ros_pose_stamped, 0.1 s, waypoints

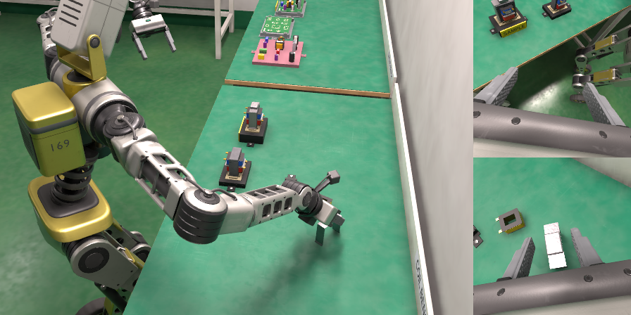R 470 -451 80, 70 11 -71, 16 -99 0, 55. L 400 355 243, 2 -72 -69, -100 -2 0, 98. Base. Camera -275 -1150 972, 45 68 -58, 84 -55 0
right_pose: {position: {x: 0.4703, y: -0.4505, z: 0.0804}, orientation: {x: -0.921, y: -0.072, z: -0.381, w: 0.031}}
right_gripper: {position: 0.0550}
left_pose: {position: {x: 0.4003, y: 0.3550, z: 0.2429}, orientation: {x: 0.657, y: -0.644, z: 0.281, w: 0.274}}
left_gripper: {position: 0.0976}
base: {forward: 0.0000, left: 0.0000, turn_left: 0.000}

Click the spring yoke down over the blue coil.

right_pose: {position: {x: 0.4695, y: -0.4500, z: 0.0804}, orientation: {x: -0.921, y: -0.075, z: -0.380, w: 0.032}}
right_gripper: {position: 0.0150}
left_pose: {position: {x: 0.4004, y: 0.3549, z: 0.2423}, orientation: {x: 0.657, y: -0.645, z: 0.278, w: 0.273}}
base: {forward: 0.0001, left: 0.0000, turn_left: 0.000}
